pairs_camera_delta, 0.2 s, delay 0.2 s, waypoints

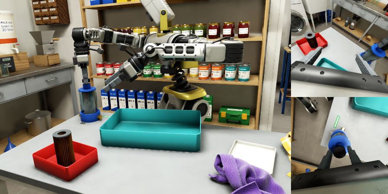R -282 -80 1116, 5 96 28, 21 26 -94, 49. L -145 -46 905, -81 59 7, -11 -27 95, 109. Base. Camera 421, -5 -96 -28

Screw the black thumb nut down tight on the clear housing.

R: position x=+1 y=+0 z=+0 rotation rx=-2.3 ry=-43.4 rz=-12.7 grip=-40 | L: position x=+0 y=+0 z=+0 rotation rx=+0.2 ry=+0.0 rz=-0.1 | base forward=+0 left=+0 turn_left=+0.0
